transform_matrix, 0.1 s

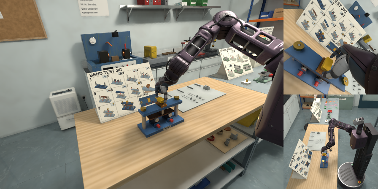R 495 38 161, 0 2 -100, 96 -27 0, 35, tips 12 7 105, 12 71 105, 6 37 56, -9 35 49, -18 34 44. Base. Camera 115 511 472, 67 -61 -43, -69 -72 -6
matrix: 0.270 0.963 0.003 0.495 0.963 -0.270 0.018 0.038 0.018 -0.002 -1.000 0.161; gripper: 0.035; thumb: 0.012 0.007 0.105; index: 0.012 0.071 0.105; middle: 0.006 0.037 0.056; ring: -0.009 0.035 0.049; little: -0.018 0.034 0.044
base: 0.000 0.000 0.000

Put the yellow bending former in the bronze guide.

matrix: 0.270 0.963 0.003 0.488 0.963 -0.270 0.018 0.037 0.019 -0.002 -1.000 0.191; gripper: 0.034; thumb: 0.013 0.007 0.105; index: 0.013 0.071 0.105; middle: 0.006 0.037 0.061; ring: -0.009 0.035 0.052; little: -0.018 0.033 0.046
